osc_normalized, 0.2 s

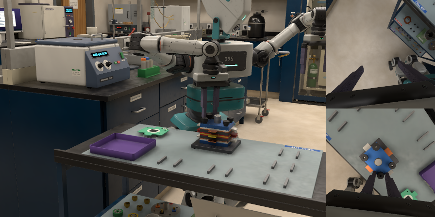R 442 -267 125, 0 0 -100, -15 -99 0, 34. L 336 355 256, 0 0 -100, 0 -100 0, 128. Base. Camera 1742 -1033 521, -89 39 -24, 40 92 1

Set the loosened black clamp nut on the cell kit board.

[0.000, 0.000, 0.000, 0.001, 0.000, -0.725, 0.47, 0.000, 0.000, 0.000, 0.000, 0.000, 0.000, -1.00, 0.000, 0.000, 0.000]
